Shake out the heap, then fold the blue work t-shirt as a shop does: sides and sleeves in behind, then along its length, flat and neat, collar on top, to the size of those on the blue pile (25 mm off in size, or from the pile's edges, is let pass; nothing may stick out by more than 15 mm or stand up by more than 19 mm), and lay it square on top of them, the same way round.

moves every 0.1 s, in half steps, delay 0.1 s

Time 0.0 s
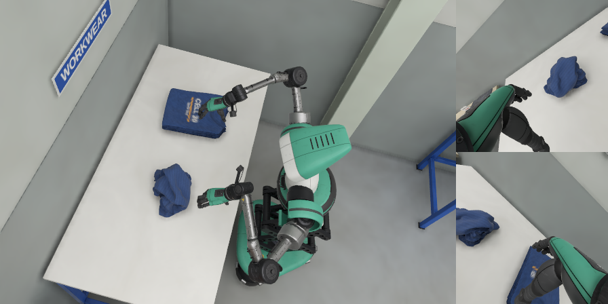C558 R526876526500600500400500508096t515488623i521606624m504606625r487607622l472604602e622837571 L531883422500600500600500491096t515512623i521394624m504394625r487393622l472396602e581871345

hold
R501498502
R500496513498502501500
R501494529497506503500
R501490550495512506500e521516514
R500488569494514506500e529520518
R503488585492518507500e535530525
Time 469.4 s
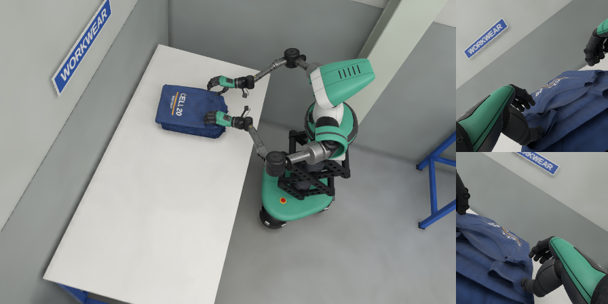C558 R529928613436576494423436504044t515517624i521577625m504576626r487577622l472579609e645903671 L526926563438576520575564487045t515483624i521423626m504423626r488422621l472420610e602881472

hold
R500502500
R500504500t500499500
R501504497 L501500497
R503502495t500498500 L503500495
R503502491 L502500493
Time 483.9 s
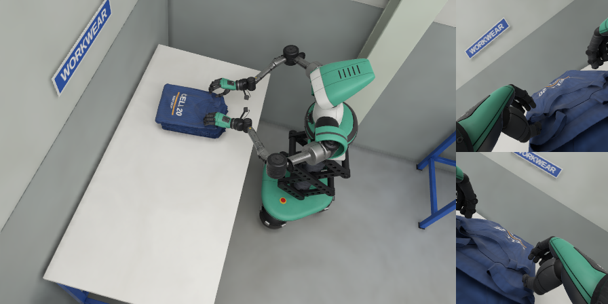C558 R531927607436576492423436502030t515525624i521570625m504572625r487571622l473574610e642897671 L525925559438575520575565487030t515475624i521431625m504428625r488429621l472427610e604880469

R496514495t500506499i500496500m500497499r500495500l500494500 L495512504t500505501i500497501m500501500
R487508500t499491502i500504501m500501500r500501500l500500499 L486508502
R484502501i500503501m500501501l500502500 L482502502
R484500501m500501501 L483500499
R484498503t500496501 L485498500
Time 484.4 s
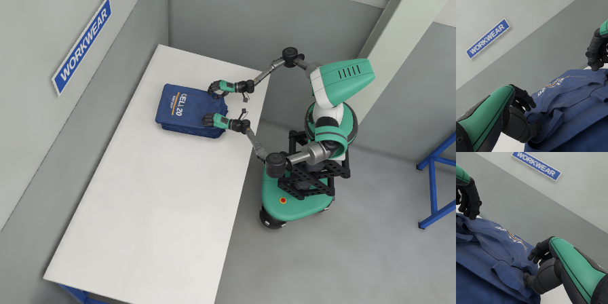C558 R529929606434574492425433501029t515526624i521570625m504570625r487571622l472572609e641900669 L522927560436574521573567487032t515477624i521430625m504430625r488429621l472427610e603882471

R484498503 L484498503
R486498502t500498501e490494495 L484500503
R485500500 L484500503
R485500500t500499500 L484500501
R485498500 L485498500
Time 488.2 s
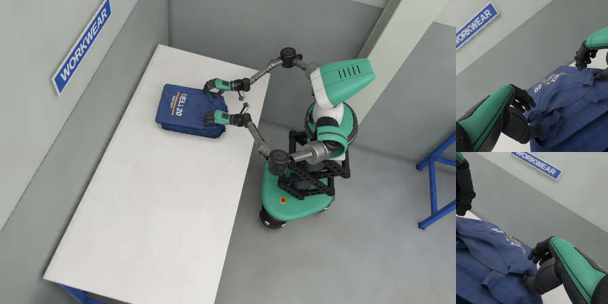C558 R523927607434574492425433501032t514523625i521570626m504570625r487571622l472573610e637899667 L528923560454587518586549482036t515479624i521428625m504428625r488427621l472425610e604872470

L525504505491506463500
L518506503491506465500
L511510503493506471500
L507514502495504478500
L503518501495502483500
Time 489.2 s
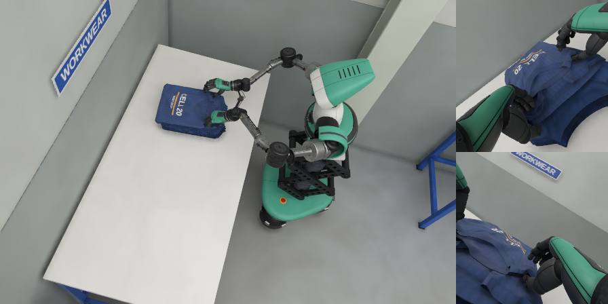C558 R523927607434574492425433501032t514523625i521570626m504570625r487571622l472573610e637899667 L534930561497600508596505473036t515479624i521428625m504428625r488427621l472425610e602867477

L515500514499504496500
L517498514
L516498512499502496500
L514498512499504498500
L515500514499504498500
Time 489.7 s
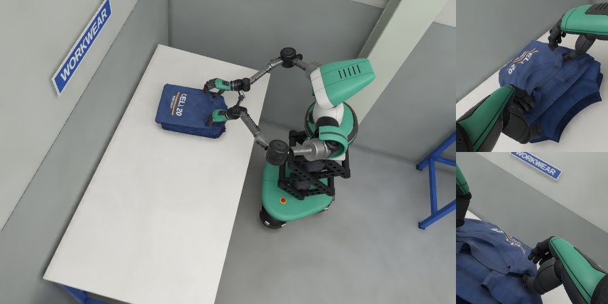C558 R523927607434574492425433501032t514523625i521570626m504570625r487571622l472573610e637899667 L537930564501600507595501470036t515479624i521428625m504428625r488427621l472425610e601866479

L515500514500504500500
L515500514
L515498514500504500500
L515498514
L515498514500504500500
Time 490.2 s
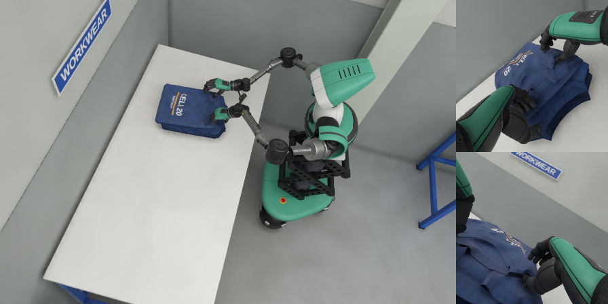C558 R523927607434574492425433501032t514523625i521570626m504570625r487571622l472573610e637899667 L541930567502600506594501467036t515479624i521428625m504428625r488427621l472425610e601866480

L515490508502500506500
L513482500505498511500
L510476493506496513500e511484480
L508476491507496515500t500498500i500502500m500502500r500502500l500502500
L494480487507494521500t500495499m500501500r500503500
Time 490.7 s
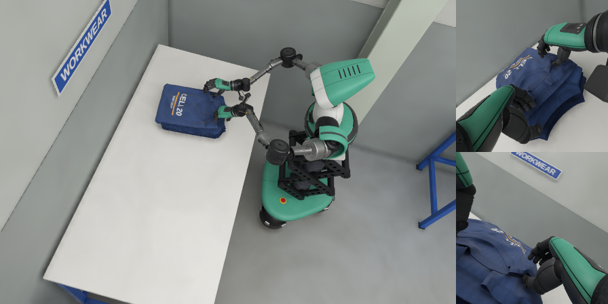C558 R523927607434574492425433501032t514523625i521570626m504570625r487571622l472573610e637899667 L544928569496600509594507467036t515479624i521428625m504428625r488427621l472425610e602864478

L480488483509492529500t500498500m500501500r500502500
L471490480510492532500t500496499i500503499
L468490478510492532500t501491499i500505499m500502500
L468490478508492533500t500501500i500499500m500501500e503518484
L468492478509490535500e503524482
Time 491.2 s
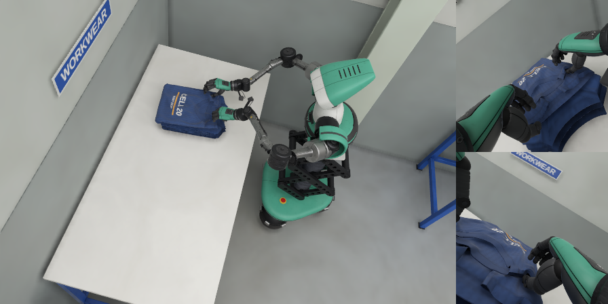C558 R523927607434574492425433501032t514523625i521570626m504570625r487571622l472573610e638899667 L538924565472595515591531474027t515473623i521432625m504429625r488429621l472427610e604866472

L469492480511490534500t499506501e503528482
L471492482510492532500e501530489
L481492487507494521500
hold
L497500499501500502500
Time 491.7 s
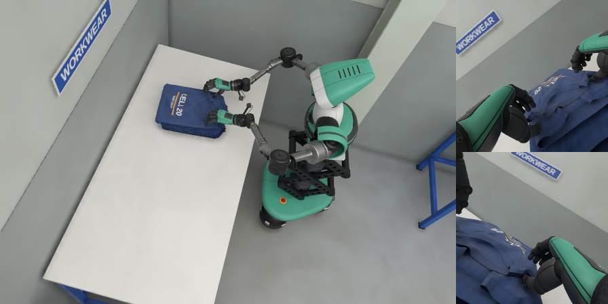C558 R523927607433574492425433501032t514523625i521570626m504570625r487571622l472573610e637899667 L530921560448583519582555483032t515477624i521429625m504430625r488429621l472427610e604872469

hold
L500500500
L496500501t500498500r500501500l500501500
L487504500500498500500t501493499i500503500m500501500
L481510500t500498500i500501500m500500501
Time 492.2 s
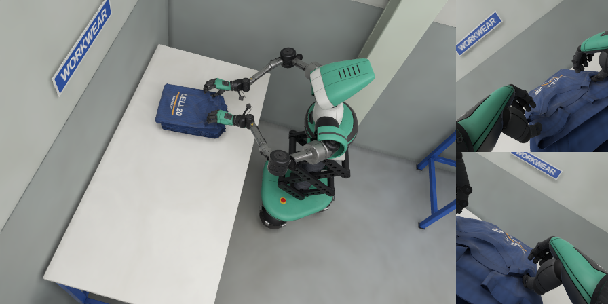C558 R523927607434574492425433501032t514523625i521570626m504570625r487571622l472573610e637899667 L529921560447583519581556483032t515476624i521429625m504430625r488429621l472427610e604872469

L479512500t500495499i500503500m500502500
L477510501500498500500t499503500i500499500m500501500
L477508501
L479510500t500504501i500499500m500499500
L482514502
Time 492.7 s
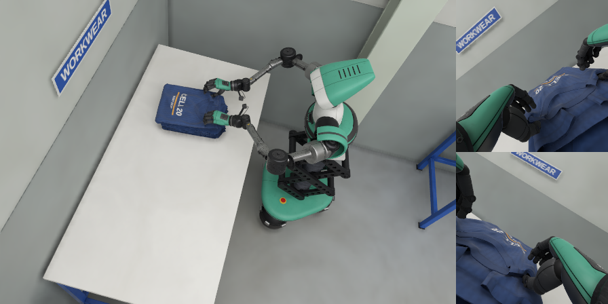C558 R523927607434574492425433501032t514523625i521570626m504570625r487571622l472573610e637899667 L524924560447583519581556485028t515474624i521431625m504431625r488430621l472428610e603874471

L482512502t500499500i500501500m500501500r500501500l501501500
L484506501t501493499i500503500m500503500r500504500l501504500
L487500500t500497500i500501500m500501500
Lt500501500r500499500l500500499
Lr500498500l500498500
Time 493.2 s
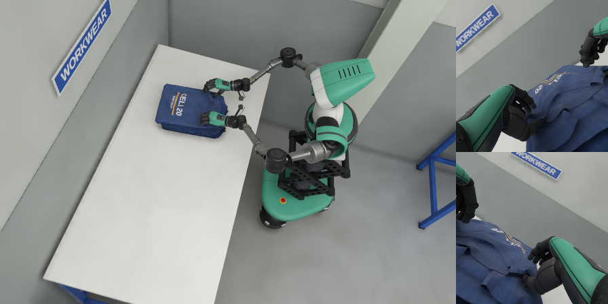C558 R523927607434574492425433501032t514523625i521570626m504570625r487571622l472573610e637899667 L520926561447583519581556485024t516471624i521433625m504433625r488433621l473431610e602876473

hold
L500500500l500499500
hold
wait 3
R500500500500500494500t501502500i500498500m500499500r500496500l500496500 L500500500498500492500r500503500l500503500e499486504
R500502500500500487500t501508498i500496499m500498499r500493500l500493500 L500502500496500487500t500494499i500503499m500502499r500506500l500506500e499476509
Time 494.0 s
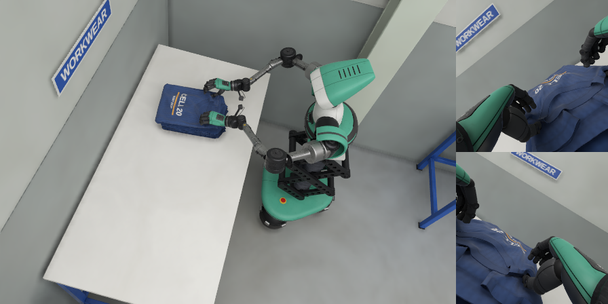C558 R523927607434574492425433501032t515523625i521570626m504570625r487571622l472573610e637899667 L519926561447583519582556485028t515475624i521432625m504432625r488431621l473429609e602876473

R500502500499498484500t500503500i500497500m500498500r500498500l500499500 L500502500497502484500t500499500i500502500m500502500r500502500l500502500
R500502500500498481500t500503500i500498500m500499500r500496500l500496500 L502502499497502482500t500497500i500504500m500504500r500503500l500503500
R501502497500498481500t501510498i500494499m500497500r500497500 L500502500497502482500t500498501m500504501
R501502497501498483500t500503500i500496500m500496500r500495500l500495500 L501500502495500483500i500504500m500505500r500505500l500505500
R502502499501500483500t500502500i500496500m500495500 L502502499495500483500t500497500i500504500m500505500r500505500l500505500
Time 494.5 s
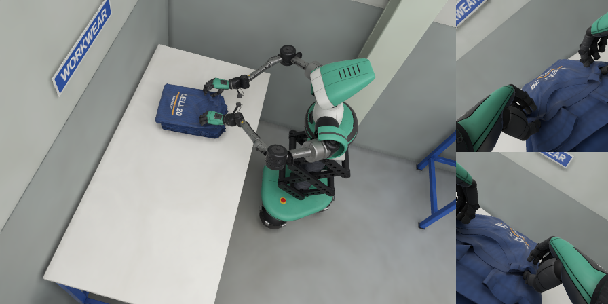C558 R523929607445583491416445500018t516532623i521564625m504567625r487564622l472566610e635894667 L520927561460590516589543482020t515471624i521436625m504436625r488437622l472435609e601871475

R503500501501500483500t499499501i500497500m500495500r500496500l500496500 L502500499495502485500t500495500i500504500m500505500r500505500l500505500
R504500499t500502501i500496500m500495500r500495500l500494500 L504502499499502490500i500504500m500505500r500505500l500505500
R504500501i500496500m500495500r500495500l500494500 Lt500496500i500504500m500505500r500505500l500505500
R506502500t500504500i500496500m500495500r500495500l500494500 L506500500t500495500i500504500m500505500r500505500l500505500
R504502501t500505500i500495500m500495500r500495500l501494500 Lt500495500i500504500m500505500r500505500l500505500
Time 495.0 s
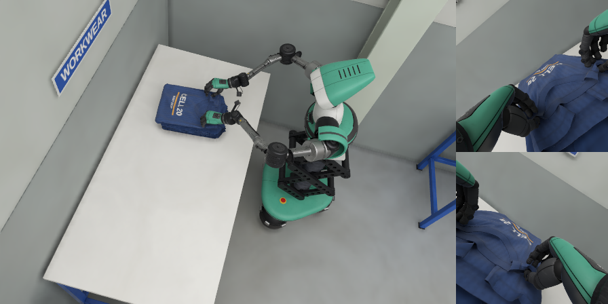C558 R524929607453588492412453499011t515533625i521559625m504559625r487557622l472558610e634891666 L521928561468594515592535481007t515465624i521442625m504444625r487445622l472443609e601869477

R504502499t500505500i500496500m500495500r500495500l501494500 L504500499t500495500i500504500m500505500r500505500l500505500
R502500499t500505500i500495500m500495500r500494500l500494499 Lt500495500i500505500m500506500r500506500l500505500
Rt500505500i500495500m500494500r500494500l500495499 Lt500495500i500505500m500506500l501504500
Rt500506500i500495500m500494500 Lt500494499i500506499
Rt500508499i500494498m500493499 Lt500492499i500507499
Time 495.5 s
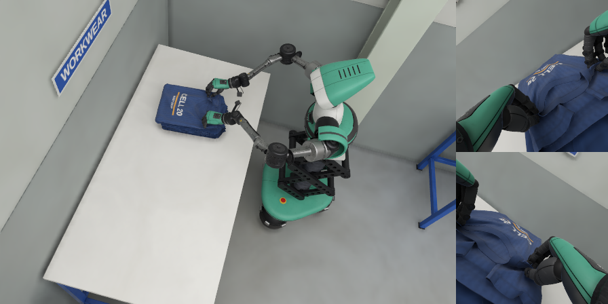C558 R525930607453588492412453499001t515537625i521553626m504553626r487549622l472549609e634891666 L521928560468594515592535481000t515461626i521447626m504450627r487452622l472450609e601869476

Rt500509498i500495498m500496498 Lt501487495i499507497m501505497
Rt501521492i499489496m501493496 Lt503475490i498513495m501508495
Rt503532486i498483493m501490494 Lt504464482i498518491m501511493
Rt504536482i498480491m501488494
hold
